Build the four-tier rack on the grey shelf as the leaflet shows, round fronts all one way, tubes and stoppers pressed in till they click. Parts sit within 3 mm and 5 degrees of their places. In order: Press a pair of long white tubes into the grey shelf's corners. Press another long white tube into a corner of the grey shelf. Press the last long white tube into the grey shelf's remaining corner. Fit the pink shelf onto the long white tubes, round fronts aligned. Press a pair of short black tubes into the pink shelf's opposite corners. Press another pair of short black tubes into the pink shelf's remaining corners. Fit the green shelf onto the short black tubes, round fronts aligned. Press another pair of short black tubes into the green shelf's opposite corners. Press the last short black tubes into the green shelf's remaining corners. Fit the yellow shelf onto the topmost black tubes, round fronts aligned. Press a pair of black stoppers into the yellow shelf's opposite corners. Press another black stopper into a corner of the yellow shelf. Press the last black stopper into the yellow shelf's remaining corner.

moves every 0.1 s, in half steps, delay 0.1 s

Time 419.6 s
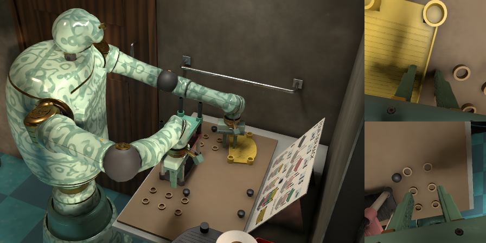C535 R498735500500600500461500408040e463659440 L552768587500600500401500512030e486703614

L500502500500500500470
hold
hold
hold
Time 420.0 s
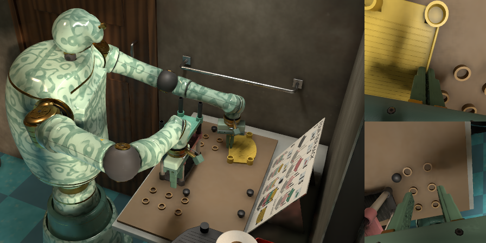C535 R498735500500600500461500408040e463659440 L552768587500600500401500512002e486703614

L497498501
L496476501
L496450499
L491424490500494500500
L484406486500486500500
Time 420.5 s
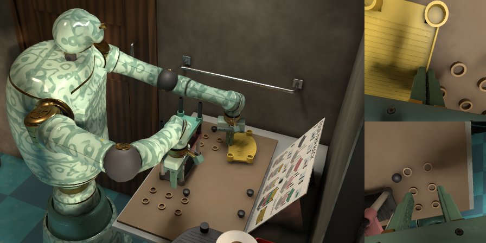C535 R498735500500600500461500408040e464659440 L552763587500600500401500512002e486703616

L479398482500474500500
L475398481499462502500
L475398481499452502500
L475398481500444500500
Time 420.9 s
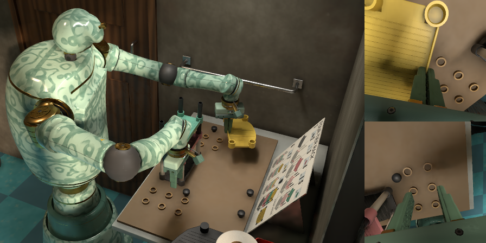C535 R498735500500600500461500408040e463659440 L547742583500600500400500493002e487698621

L476398479500442500500
L476396479497442501500
L475398481497442501500
L473398480500442500500
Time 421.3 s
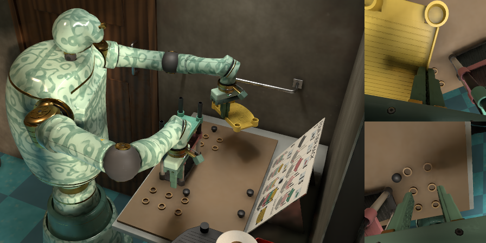C535 R498735500500600500461500408040e463659440 L542720578501600500412500452002e490684625

L473404480500442500500
L473414480499442502500
L474434478497440501500
L473454476498438499500
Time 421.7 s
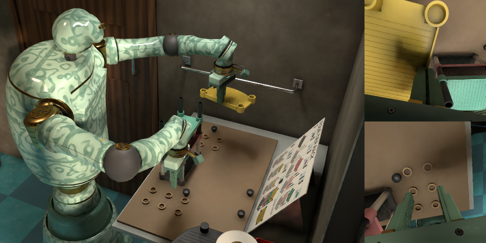C535 R498735500500600500461500408040e464659440 L537701574500600500442500419002e492666626

L470470477500438500500
L470480477500438500500
L471488475500438500500e494474498
L471492475498438499500
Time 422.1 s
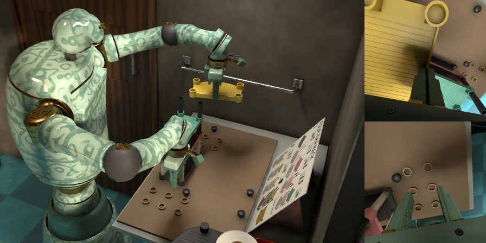C535 R498735500500600500461500408040e464659440 L531694568500600500486500401002e491655626

L470496477498438499500
L470498477500438500500
L471500475500440500500
L471500475500440500500
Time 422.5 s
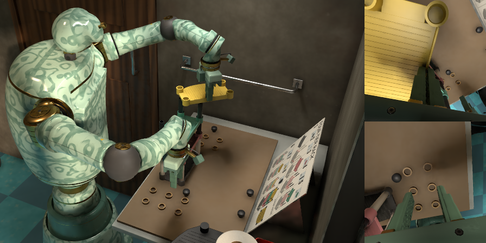C535 R498735500500600500461500408040e463659440 L524693563500600500534500406002e490649625

L470500477500438500500
L470498477498438499500e495478490
L471498475498440499500
L469502474499442502500e491468484
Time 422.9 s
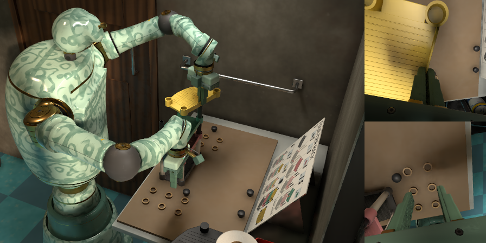C535 R498735500500600500461500408040e464659440 L519693558500600501569500428002e488643623

L467508474500456500500e490466482
L470512477500474500500e487464483
L484508486e490474486
L495500496500498500500e495488496
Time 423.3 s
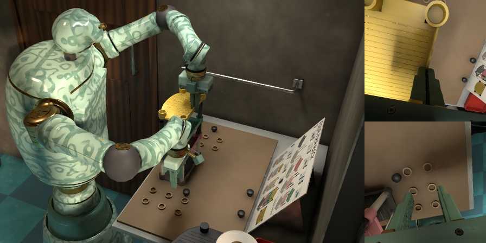C535 R498735500500600500461500408040e463659440 L512695552500600501591500458002e486636619

Le497496501
hold
hold
hold
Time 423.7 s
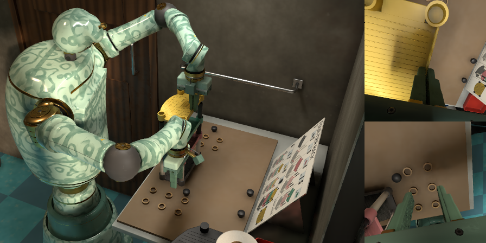C535 R498735500500600500461500408040e464659440 L511696551500600500592500461002e485634619

hold
L499504502499500504500
L499510502500502506500
L499512502
L499512502
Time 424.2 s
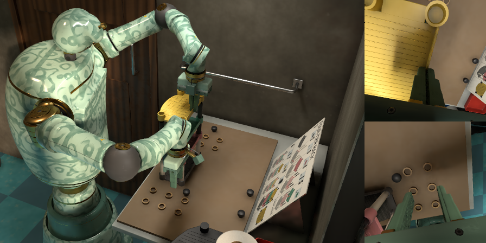C535 R498735500500600500461500408040e463659440 L511697551498600500592502460002e486635619

L499514502
L498514499
L498512499
L498512499
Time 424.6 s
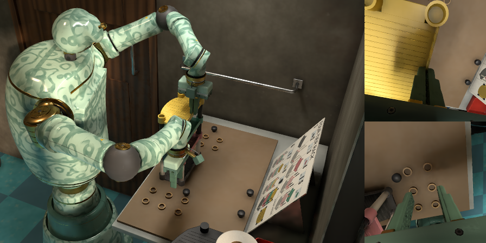C535 R498735500500600500461500408040e463659440 L511700552497600500592503460002e487637619

L500510500
L499508502
hold
hold
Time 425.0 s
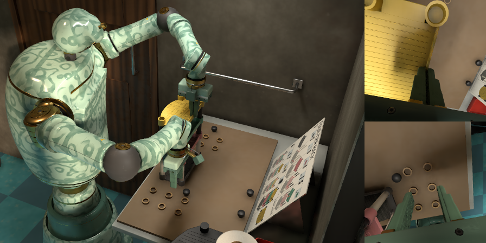C535 R498735500500600500461500408040e463659440 L511703552497600500592502460002e487638619

L498502499
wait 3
L499502502500500500522
hold
L498502499
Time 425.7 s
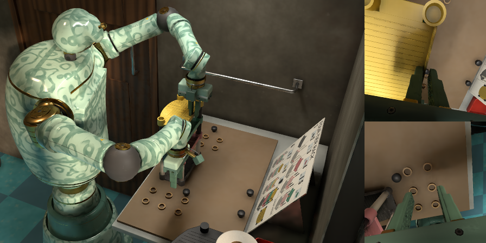C535 R498735500500600500461500408040e463659440 L511702551498600500592502460022e487638619

hold
hold
hold
R503480510498494499500 L497480503
R507460517499486497512 L498458512500500500528
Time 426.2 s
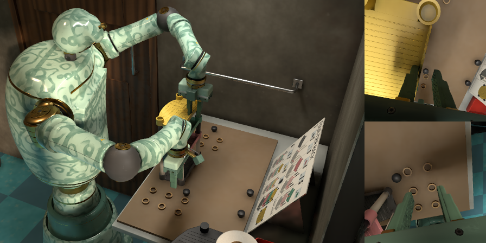C535 R498734500500600500461500408040e463659440 L511702551498600500592502460024e487638619

R510444525499470496500 L513452543503500497500
R514434528498454493500 L527464573510500495500
R517430529499448491500 L538478592515500495500
R517432531499446491500 L540492599520498492500
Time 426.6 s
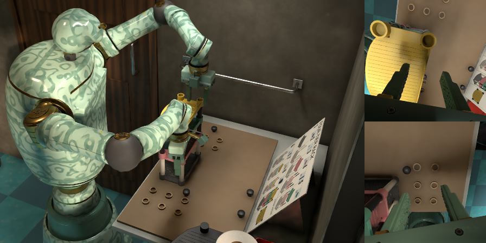C535 R501721506505600500487500401052e465654443 L515693563500600505591502460051e484634624

R517432531501446492500 L540504599520498490500
R515432531501446492500 L538514598520500490500e494514540
R514436532501446492500 L538526598520500490500
R514448532502450494500 L538534596520500490500
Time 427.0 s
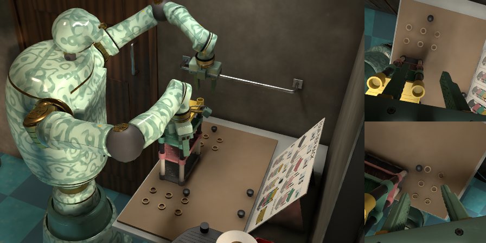C535 R504706512511599503529500404052e466649446 L524695584507598519592501460051e481634633

R512488525504458495500 L537536594522500491500
R509530518504464495500 L537538589522500491500
R503562510503472497500 L535548582520500490500
R501582504501480496500 L529562574518500491500
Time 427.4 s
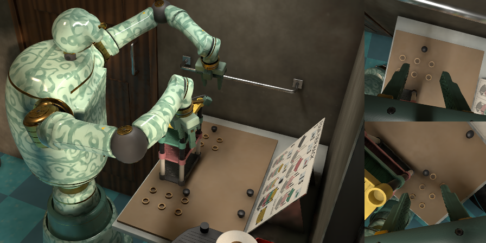C535 R507707517513599509557500418052e468652448 L532704605513593534592501461051e480639641

R499588502501480496500 L521578556513500492500
R497590501503480497500 L515592537513500492500
R497590501503480497500 L509598522511500493500
R499590502503482497500 L506600513508500494500
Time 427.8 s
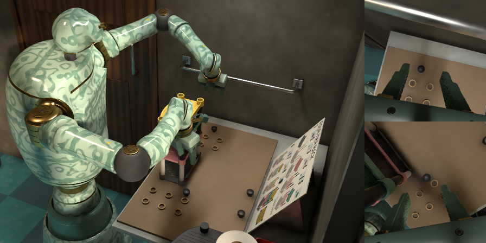C535 R507727518513598513569500428052e469666446 L537722616518588544592501461051e482649645

R499590502503484497500 L504600508508500496500
R497590501503486499500 L501602503506500496500
R498586499503490499500 L500600500503502497500
R499578502503492499500 L501594498503502497500
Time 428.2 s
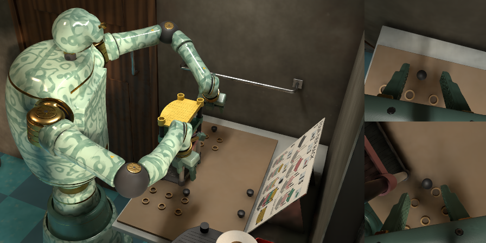C535 R507747518513598516578500437052e467681446 L537744618519585548592501462051e486661642

R499562502 L499578497
R498544499 L499556497
R498522499 L499530497
hold
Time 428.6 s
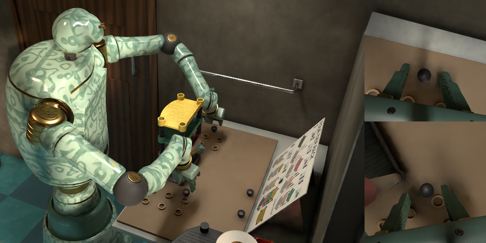C535 R507760518513598517579500439052e466690447 L537759618520585550592501461051e488672638

R500500500
hold
R500502500 L500502500
R500510500 L502512501
R501520498 L501520503
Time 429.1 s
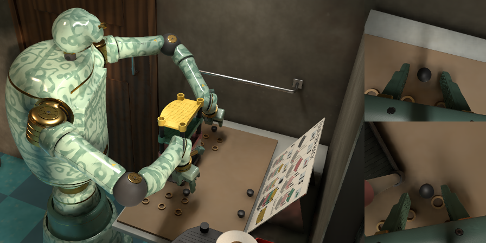C535 R507760518513598517579500439052e466690448 L537760618521585549592500461051e488673637

R501522498 L501522503
R498518499 L500518500
R498510499 L500512500
R500506500 L500506500
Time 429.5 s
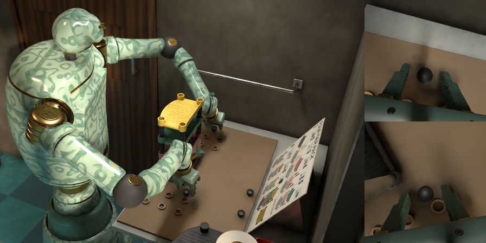C535 R507765518513598517579500439052e465693448 L538765618520585549592500461051e488676636

R500504500
hold
hold
R497498501500500500460 L498500499500500500460
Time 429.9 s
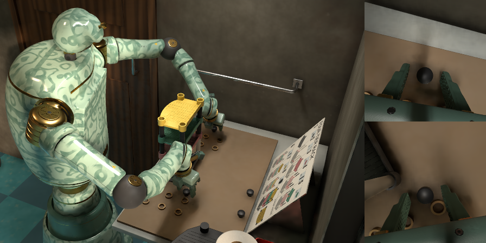C535 R507766518513598517579500439052e465694448 L538766618520585549592500461051e488677636

R497498501500500500460 L500500500500500500460
R500500500500500500469 L500500500500500500466
R500500500
hold
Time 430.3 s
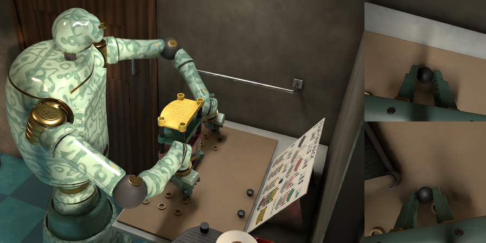C535 R507766518513598517579500439025e465694448 L538766618520585549592500461025e488677636

hold
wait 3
R498482499 L498474499
R498462499 L498446499
R498444499 L497420501
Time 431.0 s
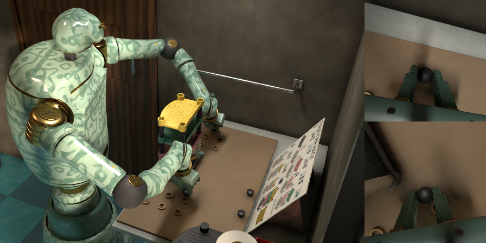C535 R507765518513598517579500439025e465693448 L538765618520585549592500461025e488675636

R499432502 L497406501500502500500
R500424500 L499398502500506500500
R500420500 L500398500501508503500
R500420500 L499396497501510503500
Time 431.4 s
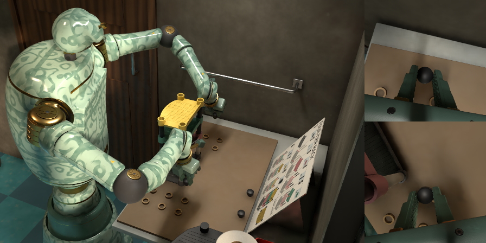C535 R507750518513598517579500439025e466685446 L538744618523585548591499458025e486664642

R498420499 L497394497500512500500
R497420501 L494396494500512500500
R499420502 L489398490502514501500
R499420502498500499500 L478404478502520501500
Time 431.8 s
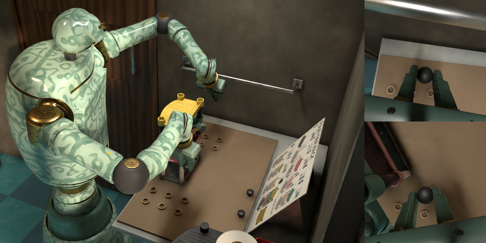C535 R507732518513598517579500439025e467674445 L537722617527585545587499450025e482652647

R499420504 L464414464502524501500
R497420508 L449430451502528501500
R496420511 L438446440499532502500
R495422513 L434456435499534502500
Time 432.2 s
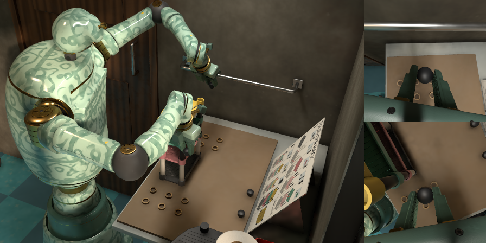C535 R507714519513598517579499439025e468662445 L530703609535584541576500435025e477641649

R494422517 L432460434501534503500
R493422519 L430460433501534503500
R495426521 L431462431500534500500
R490446535 L431468431500532500500
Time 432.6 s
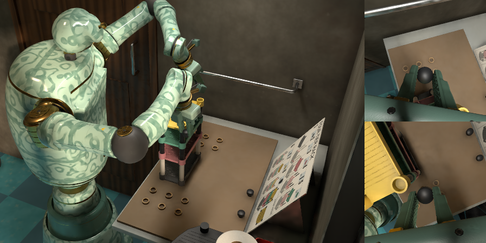C535 R506699522513598517579500439025e468651449 L518695597543585532559500420025e474633647

R485470548 L433478436499530502500
R488494540 L449496451499520502500
R493508525 L467512467499508502500
R496510511 L483510483
